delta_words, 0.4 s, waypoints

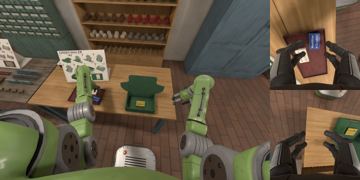R 318 646 342, -13 99 10, -99 -13 -7, 50, tips 18 -33 146, 18 33 147, -18 33 147, -18 -33 147. L -347 719 443, -3 100 -8, -32 -9 -94, 56, tips 18 37 147, 18 -36 147, -18 -36 146, -18 36 147. Base. Camera 805, 0 83 57, 100 0 0

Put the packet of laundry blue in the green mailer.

R right 0 tipaway 0 close 1i500500500m500500500r500501500 L down 15 away 1 tipaway 2 close 3t500498500i500503500m500503500r500497500 B500500500
